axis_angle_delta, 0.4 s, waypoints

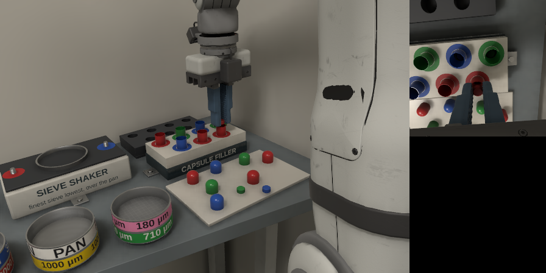R 455 -127 75, 0 0 -100, 3 -100 0, 12. Camera -38 210 305, 78 -47 -41, -54 -84 -5

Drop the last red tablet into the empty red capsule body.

position: 0.0 0.0 -0.2; gripper: 1.6
